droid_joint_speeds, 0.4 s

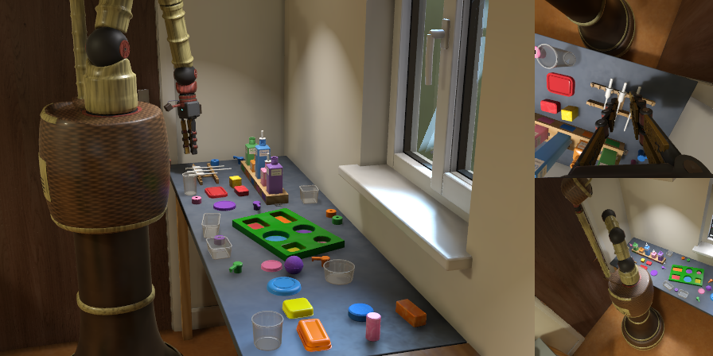R joints -49 25 49 88 -15 22 50, 362 335 890, 2 -12 -99, -22 97 -12, 24. Torso joints 395. Camera -248 -2188 1633, 32 89 -32, 94 -34 0

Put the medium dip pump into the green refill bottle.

[-0.04, 0.17, 0.07, -0.09, 0.53, -0.31, 0.06, 0.82, 0.000]
